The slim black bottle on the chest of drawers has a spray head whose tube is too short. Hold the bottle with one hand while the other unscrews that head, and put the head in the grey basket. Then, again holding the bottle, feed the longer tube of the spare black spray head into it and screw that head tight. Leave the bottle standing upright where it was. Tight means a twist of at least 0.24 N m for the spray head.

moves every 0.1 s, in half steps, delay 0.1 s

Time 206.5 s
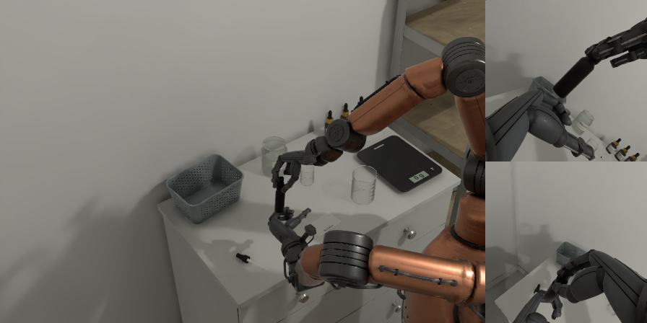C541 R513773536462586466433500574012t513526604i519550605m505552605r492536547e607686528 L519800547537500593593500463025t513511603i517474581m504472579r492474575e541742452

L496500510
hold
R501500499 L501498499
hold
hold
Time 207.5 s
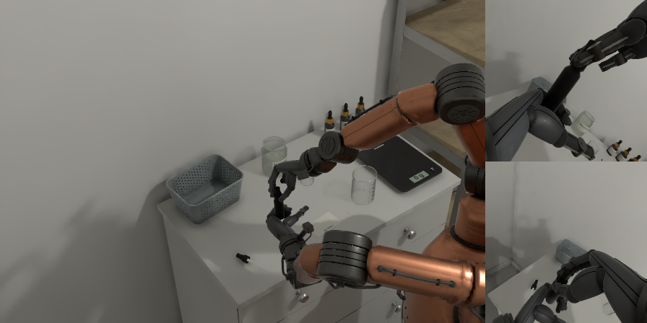C541 R511782534469592474433498574012t513526604i519550605m505552605r492536547e600691518 L518800548537500593593500463025t513511603i517474581m504472579r492474575e541742454

R500536506
R500530497
R500522494
R501512499
hold
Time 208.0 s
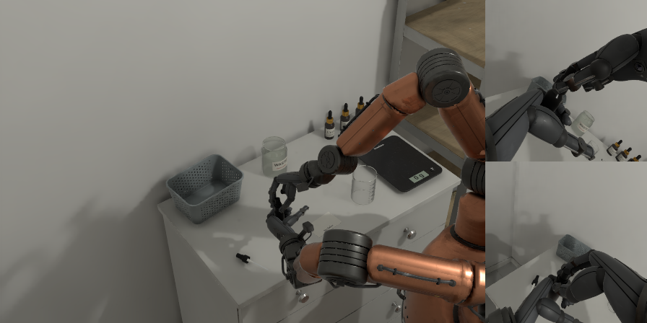C541 R511789535469591474433498574012t513526604i519550605m505552605r492536547e596692528 L518800549537500593593500463025t513511603i517474581m504472579r492474575e541742454

hold
Rt501516494i499492497m500491495
Li499500495m500501493r500502492
R500500500 Li499501494m500504489r501505488
Li499501494m500504489r501504488
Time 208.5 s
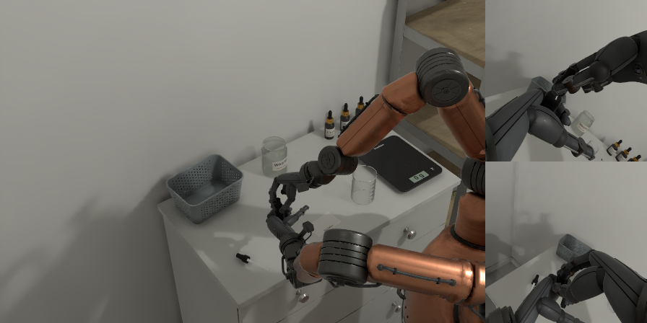C541 R511789535469591474433498574012t513526604i520549605m505551604r492536547e596692528 L518800549537500593593500463024t513511603i516474576m504473572r492476568e541742454

Li500501494m500501491r500501491
Li500500494m500499493r500499494
Li500499495m500498495r500499494
Li500499495m500497495r500498494
Li500498495m500497496r500498494
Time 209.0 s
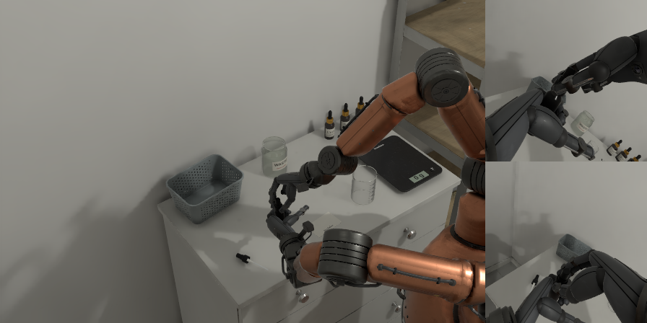C541 R511789535469591474433498574012t513526604i520549605m505551604r492536547e596692528 L518800549537500593593500463024t513511603i516474568m504473561r493476556e541742454

Li500498495m500497496r500497495
Li500498495m500497496r499497496
Li501498496m500496497r499496498
Li501498496m500496497r499495499
Li501497496m501496497r499495499
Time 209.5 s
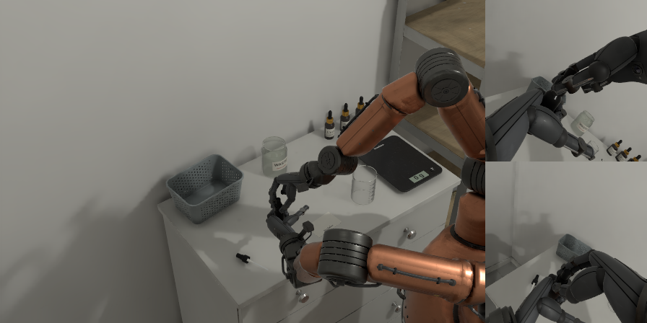C541 R511789535469591474433498574012t513526604i520549605m505551604r492536547e596692528 L518800549537500593593500463028t513511603i517471560m504469557r492472553e541742454

Li500497496m501497496r500495499
Li500497496m501497495r500496497
L501498501
Li500497497m499497496r500497495
Li500497496m499497495r500497494
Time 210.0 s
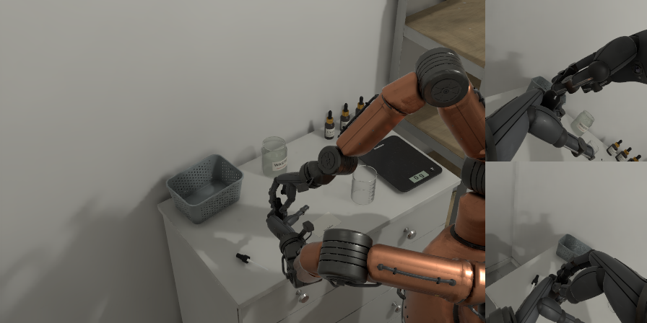C541 R511789535469591474433498574012t513526604i520549605m505552604r492536547e596692528 L518800549537500593593500463030t513511603i517468557m505468557r492470552e541742454

Lm498497495
Li501497496r500497494
L501500501m500497495r500497495
Lt500484501r500496497
Lt501474502m502497496r500496498
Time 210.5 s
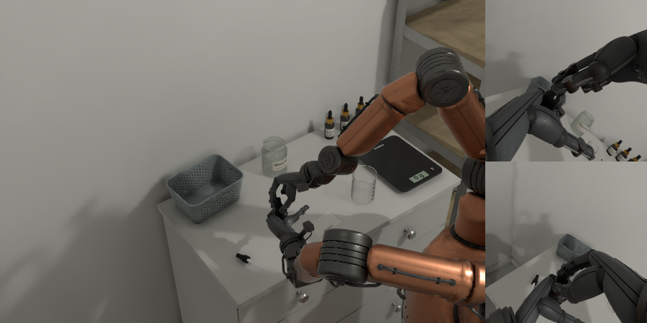C541 R511789535469591474433498574012t513526604i520549605m505552604r492536547e596692528 L518800549537500593593500463029t513510603i517468556m504469555r492471549e541742454

Lt502464502m502496497r500495500
Lt504463498m502496497r499495500
Lt505462491i500496497m502496497r499495500
Lt506463483i499496497m500496497
Lt505471482
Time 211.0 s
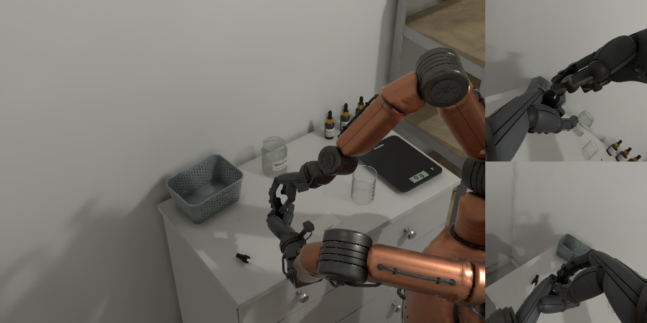C541 R511789535469591474433498574012t512526604i520549605m505552604r492536547e596692528 L518800549537500593593500463000t517460602i517467556m506468556r492470552e541742454

Lt504477481i499497495m498497495r500497496
Lt505481482i499498494m497498494r500498494
Lt505482482i499499492m497498493r500498492
Lt505483482i500499492m498498492r500498492
hold
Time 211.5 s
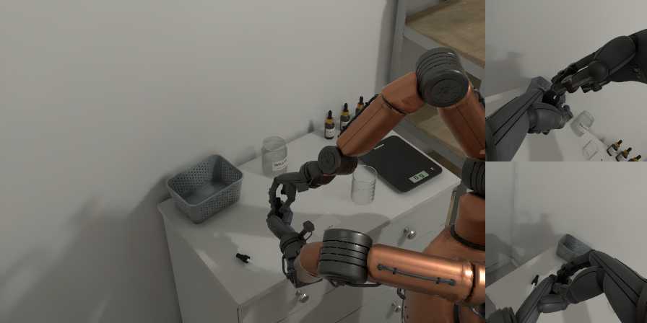C541 R511789535469591474433498574012t512527604i520549605m505552604r492536547e595692528 L518800549536500593593500464000t519447591i517466556m503468555r492471550e541742454

hold
Rt501508498i499496499m500495499
Rt499500500i500499500m500499500
Rt500498500i500502500m500502500
Rt500496500i500504500m500504500
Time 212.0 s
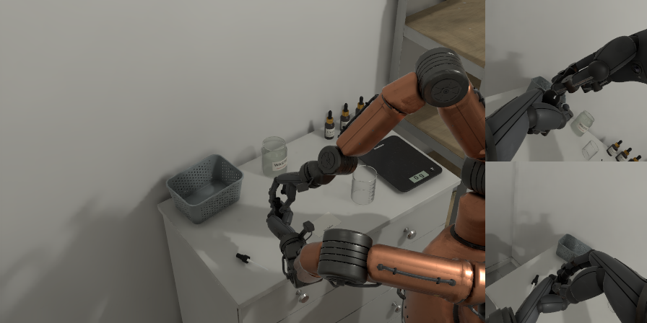C541 R511789535469591474433498574015t512525604i520551606m505553605r492536547e596692528 L518800549536500593593500464000t520446589i517466556m503469554r492471548e541743454

Rt500490500i500513500m500511500r500499502
Rt500490501i500514500m500512500r500499504
Ri500509500m500508500r500498505
Rm500502500r500499505
Rr500499504
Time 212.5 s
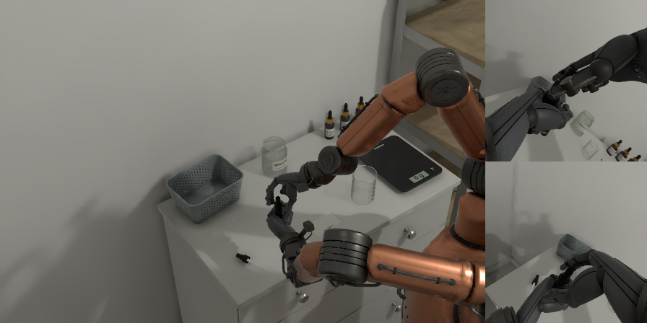C541 R511789535469591474433498574038t512515605i520564606m505565605r492534552e595692528 L518800549537500593593500463000t520446589i517466556m503469554r492471548e541742454

Rr500500503
Rr500500502
hold
hold
R500500500503484500500
R500498500507470498500
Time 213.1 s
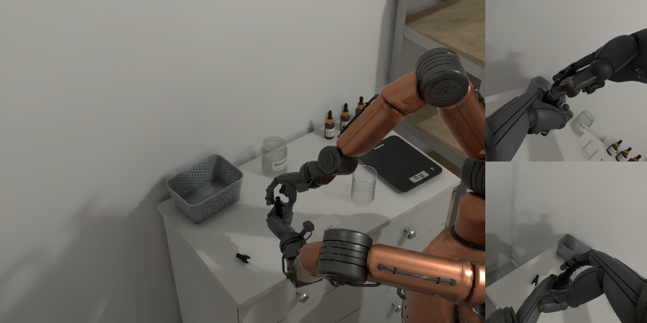C541 R511789535469592474431497573038t512514605i520564606m505564605r492534555e595692528 L518800549537500593593500463000t520446589i517466556m503469554r492471548e541742454

R500498503507466498500
R500498500507464498500
R499496499507464498500
R499496499508464500500
R500498500507464501500
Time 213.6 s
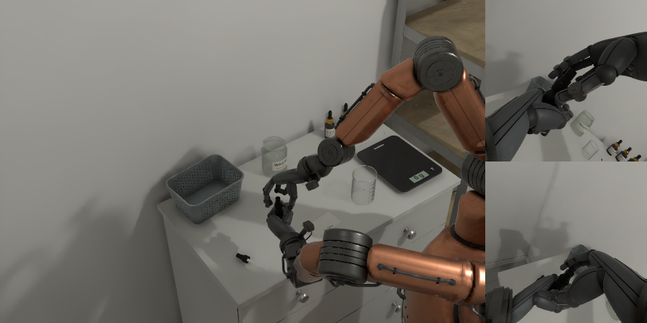C541 R511789535479594472411494546038t512514605i520564606m505564605r492534555e596692541 L518800549537500593593500463000t520446589i517466556m503469554r492471548e541742454

R499498501506466500500
R499498501507466498500
R499498499507464498500
R499498499507464498500
R500498500507466498500
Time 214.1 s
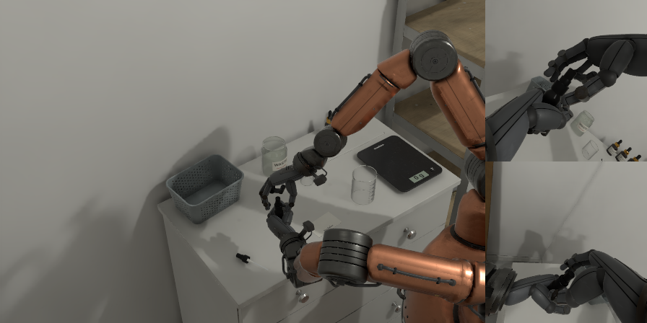C541 R511788535489596474401492513038t512514605i520564606m505564605r492534555e597696555 L518800549537500593593500463000t520446589i517466556m503469554r492471548e541742454

R500498500507466498500
R500498500507464498500
R499498499506464500500
R499498499506466500500
R500498500507466498500
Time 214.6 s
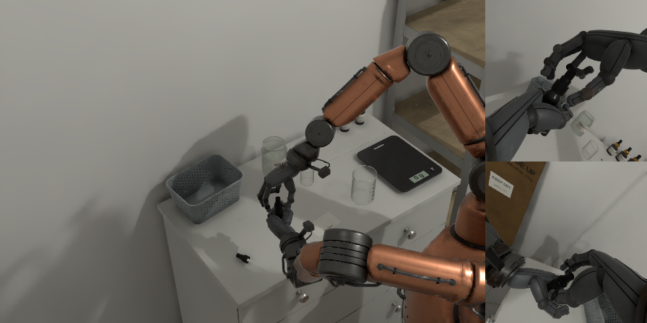C541 R510788536498598479403493476038t512514605i520564606m505564605r492534555e597702567 L518800549537500593593500463000t520446589i517466556m503469554r492471548e541742454

R501498499508464500500
R500498497508464500500
R499498499507466498500
R500498500507466498500
R501498499507468498500
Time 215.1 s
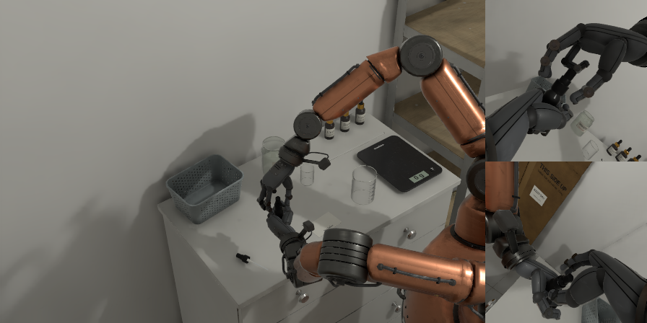C541 R511787536505599488417497445038t512514605i520564606m505564605r492534555e594707572 L518800549537500593593500463000t520446589i517466556m503469554r492471548e541742454

R501500499504480498500
hold
R500498500
hold
R501500499500500503500
R503500497507492513500
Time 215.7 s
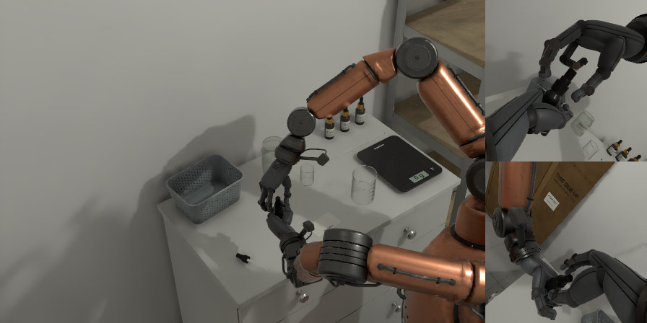C541 R511787536505599490422498438038t512514605i520564606m505564605r492534555e593709573 L518800549537500593593500463000t520446589i517466556m503469554r492471548e541742454

R504500498515486522500
R506500497518484528500
R506502497516482529500
R506502497518482528500
R506502500518484528500
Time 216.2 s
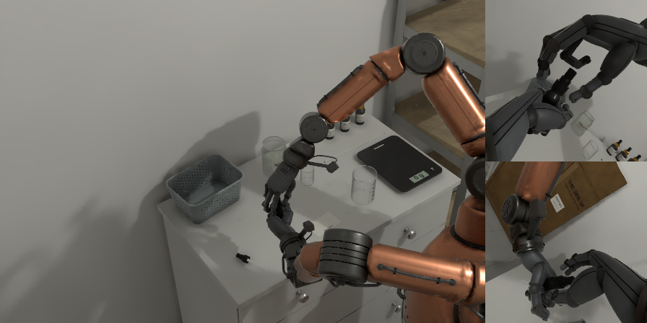C541 R511788536481598505434491426038t512514605i520564606m505564605r492534555e598707574 L518800549537500593593500463000t520446589i517466556m503469554r492471548e541742454

R506502497516484529500
R504504498518482528500
R504502498518482528500
R506502497518482528500
R506504500518484528500
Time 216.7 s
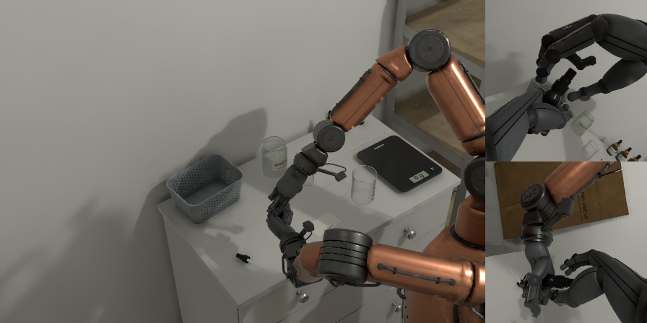C541 R511788536454587516450489414038t512514605i520564606m505564605r492534555e601707577 L518800549537500593593500463000t520446589i517466556m503469554r492471548e541742454

R506504500516484529500
R504504498516482529500
R504504498518482528500
R504504498518484528500
R506506500516484526500
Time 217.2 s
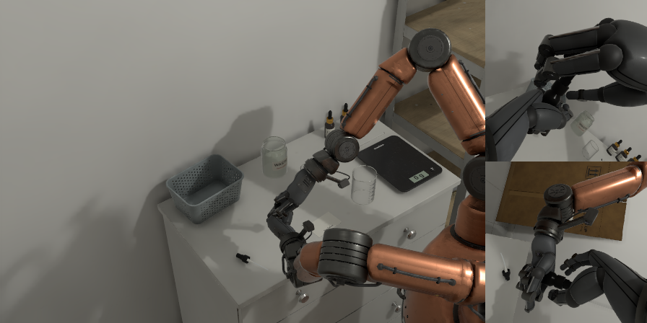C541 R511789536431570520465492407038t512514605i520564606m505564605r492534555e602708580 L518800549537500593593500463000t520446589i517466556m503469554r492471548e541742454

R504504501510490515500
hold
hold
R500498497500500500500
Rt500506500i500495500m500496500
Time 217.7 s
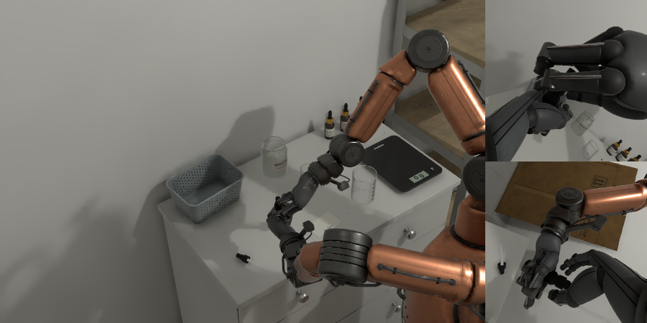C541 R512789536424562520471495404038t512514605i520564606m505564605r492534555e602709581 L518800549537500593593500463000t520446589i517466556m503469554r492471548e541742454

R501498501
R500496503t500506500i500494500m500496500
Rt500505500i500494500m501496501
Rt500505500i500494500m501496501
R501500501t500505500i500494500m500495500
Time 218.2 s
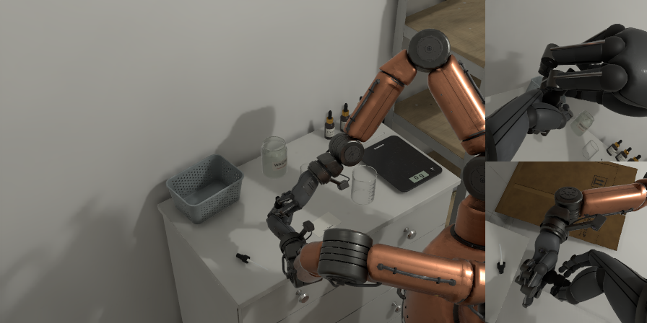C541 R512789536424562520471495404024t512521605i520557606m505559606r492534555e602709581 L518800549537500593593500463000t520446589i517466556m503469554r492471548e541742454

Rt500505500i500494500m500494500
Rt500506500i500494500m500494500
Rt500500499i500499500m500494500
Rt500504499i499496499m500498499
Rt502520493i498489496m499492496r500500499
Rt505535484i497482493m499485492r500500498
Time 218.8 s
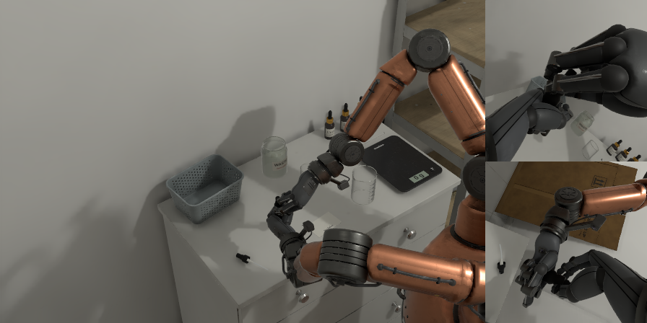C541 R512789536424562520471495404015t512525605i520552606m505552606r492534555e602709581 L518800549537500593593500463000t520446589i517466556m503469554r492471548e541742454

Rt507543474i496477488m499480488
Ri495477489r500500498
Rt507541475m499479488r500500498
Rr500500498
Rr500500498
L501500499500500500500
Rr500500498
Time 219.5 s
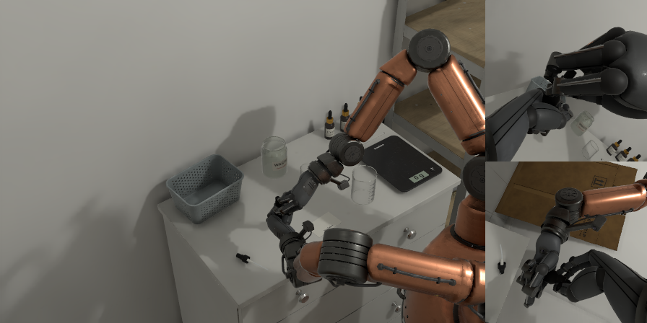C541 R512789536424562519471495404012t511527604i521550606m505552605r492534551e602710581 L518800549537500593593500463000t520446589i517466556m503469554r492471547e541742454

Rt506532484i496483493m500484492
Rt502512497i498494498m500494498r500501500
Rt500499500i500501500m499501500r500500501
Rt499497500i500503500m499503500
Rt500496499i500505499m499505499
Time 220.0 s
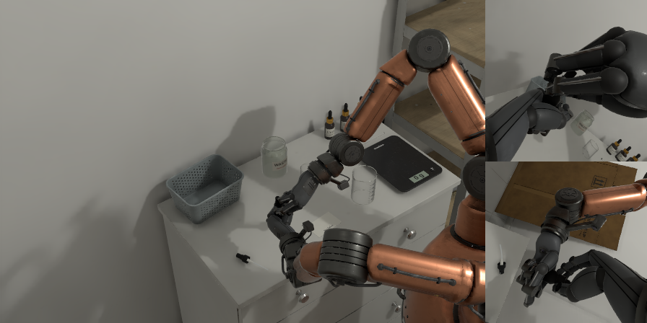C541 R512789536424562520471495404014t512525605i521552606m506553606r492534550e602709581 L518800549537500593593500463000t520446589i517466556m503469554r492471547e541742454

Rt500494499i499506499m500507499r500500503
Rt501496500i499505500m500504500r500500504
Rt501499500i499502500m500501500
Rm500498500r500500502
R500500500
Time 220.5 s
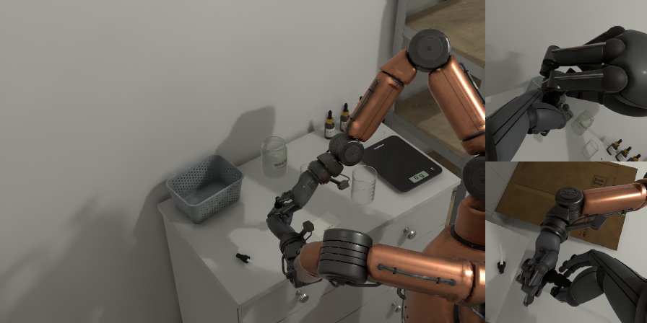C541 R512789536424562520471495404025t512520604i520558605m505559605r492534554e602709581 L518800549537500593593500463000t520446589i517466556m503469554r492471547e541742454

R497500500r500500501
hold
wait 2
Rt500504500i500496500m500496500
hold
Ri500496500m500496500
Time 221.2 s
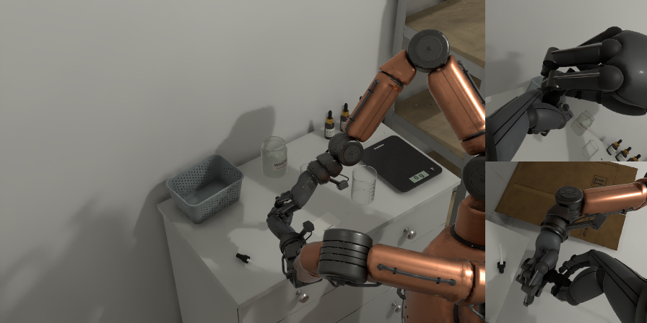C541 R511789536424562520471495404019t512523604i520555605m505555605r492534555e602710581 L518800549537500593593500463000t520446589i517466556m503469554r492471547e541742454

Rt500503500i500496500m500495500
Rt500499500i500496500
Rt501500500i499500500m500499500
Rt502516495i499493498m500494497r500500499
Rt504532485i498486494m499487492r500500497
Rt505540477i497480491m499481489
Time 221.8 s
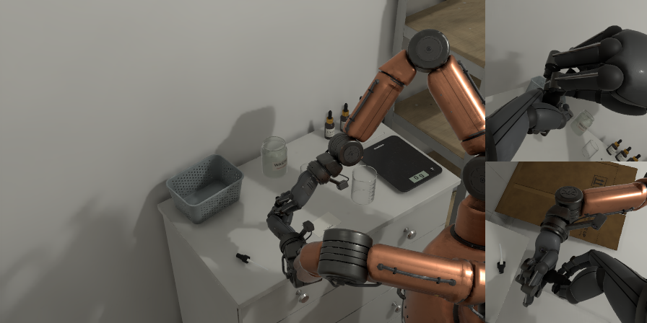C541 R511789536424562520471495404013t513526604i520552605m505552605r492534554e602710581 L518800549537500593593500463000t520446589i517466556m503469554r492471547e541742454

Rt505537479
Ri497479491m500481490r500500498
Rt506536479i500478490m500481489r500500498 L501500501
Rr500500498
hold
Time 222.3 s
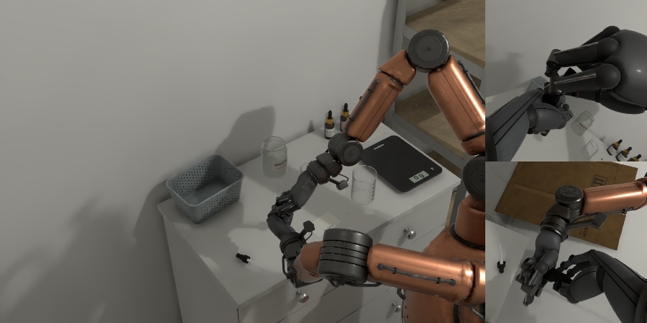C541 R511789536424562520471495404011t513528603i522552605m503550605r492534551e602710581 L518800549537500593593500463000t520446589i517466556m503469554r492471547e541742454

Rr500500498
hold
hold
Rr500501498
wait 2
R503500497499482501500
R504502496499466501500t505536479r500501499
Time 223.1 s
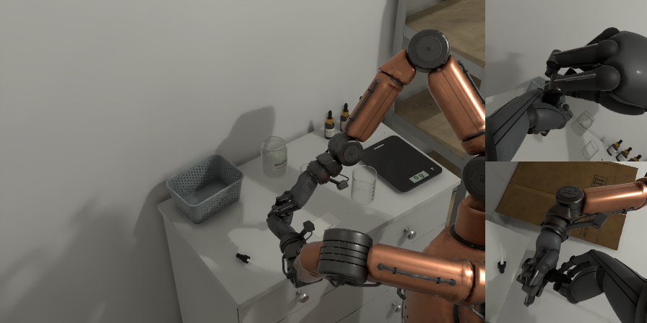C541 R511789536423562516476495403011t512528603i520552605m503550605r492535547e603713585 L518800549536500593593501464000t520446589i517466556m503469554r492471547e541742454

R503502500497462503500
R502498504497462503500e533686605
R500496506499460504500e522682570
R500496503497462506500
R501498499497476503500
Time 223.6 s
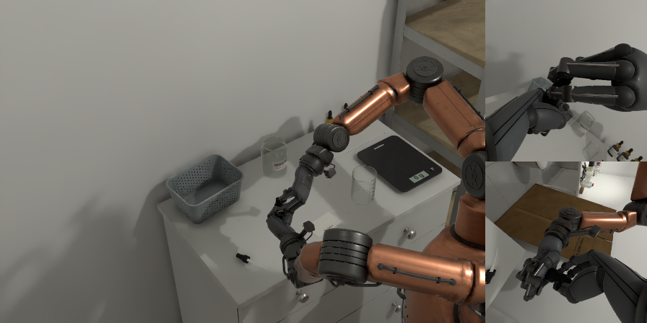C541 R511789537421560491507494400011t514528603i521553605m502551605r492536546e609746604 L518800549536500593593500464000t520446589i517466556m503469554r492471548e541742454

R501498496t502535480i496477489m502480488
R503498494499496501500
hold
R500498497497498500500
hold
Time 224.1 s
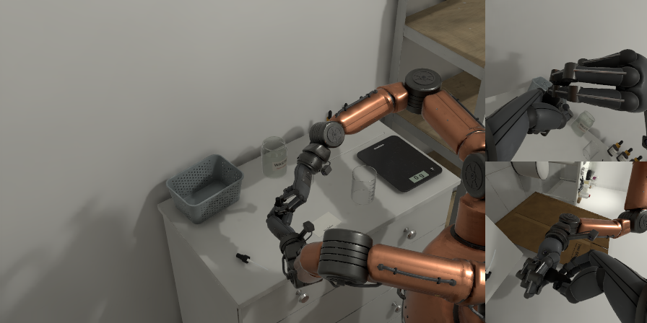C541 R511789537421560485513494401012t514528603i517554605m503552606r492536546e609756606 L518800549536500593593500464000t520446589i517466556m503469554r492471548e541742454

Rt501534481i499476489m501479487
R500498494499496501500
R500500497499482501500
R499500499497468503500
R499500501497460503500
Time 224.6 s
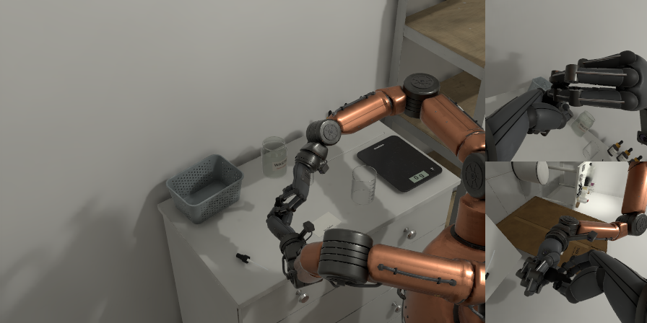C541 R511789538423559476524493403011t514529603i521553605m504552606r492536546e607763605 L518800549536500593593500464000t520446589i517466556m503469554r492471548e541742454

R500498500497458503500t500533482m500478486
R499498499497458503500
R499500499496462502500
R500500497496474502500t497534482
hold
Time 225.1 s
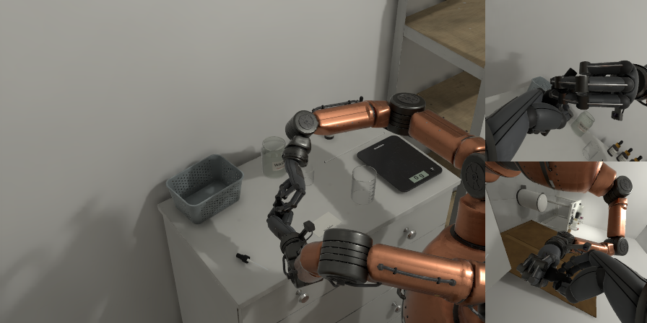C541 R511789538433557452553492416011t514529603i520553605m505551606r492536546e599771601 L518800549536500593593500464000t520446589i517466556m503469554r492471548e541742454

hold
R500498497499482501500
R497498500499466501500
R497498500499460501500
R497498500497458503500
